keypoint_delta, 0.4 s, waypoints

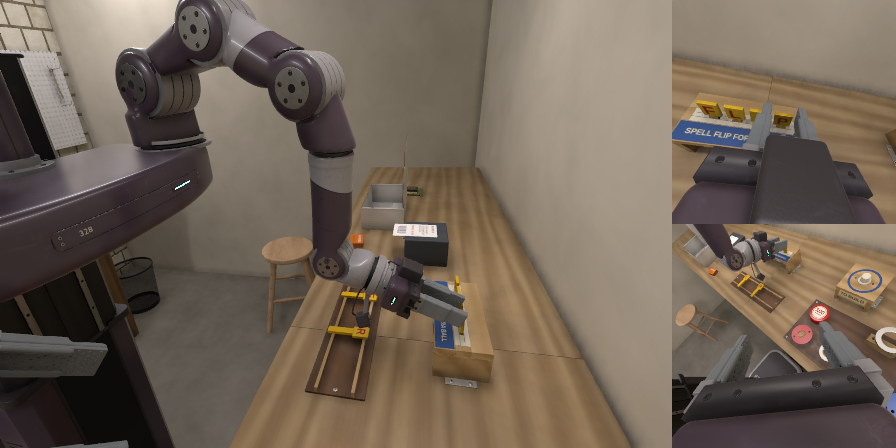R -202 225 187, 58 62 53, 59 13 -80, 94. L 179 374 469, 90 38 -21, -23 0 -97, 34. Base. Camera 481, -2 40 91, 100 6 0

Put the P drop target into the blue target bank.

R500500500500500500500500500 L492494502500501499500501499 B500500500
